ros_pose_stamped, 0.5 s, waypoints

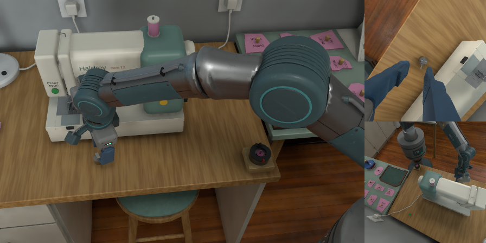R 778 81 79, 21 -11 -97, 81 -54 24, 37. Camera 361 473 833, 27 -58 -77, -88 -47 4
pose: {position: {x: 0.7777, y: 0.0807, z: 0.0788}, orientation: {x: 0.874, y: 0.470, z: 0.068, w: 0.100}}
gripper: {position: 0.0367}

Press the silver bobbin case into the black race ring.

pose: {position: {x: 0.7885, y: 0.0869, z: 0.0625}, orientation: {x: 0.880, y: 0.458, z: 0.058, w: 0.107}}
